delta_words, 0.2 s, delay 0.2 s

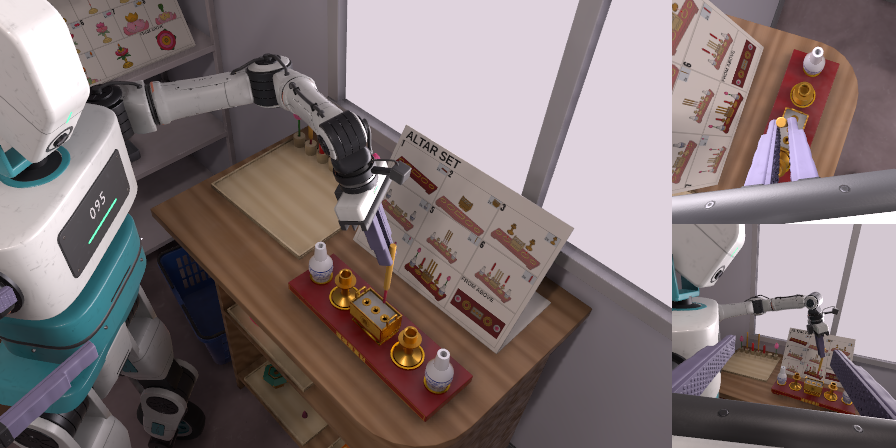R -339 609 421, 53 7 84, 84 4 -53, 128. L 93 836 733, 31 94 -11, -37 2 -93, 11. Camera 1089, 0 72 70, 100 0 0

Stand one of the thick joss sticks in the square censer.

R right 0 L right 1 down 13 near 18 cw 2 close 2
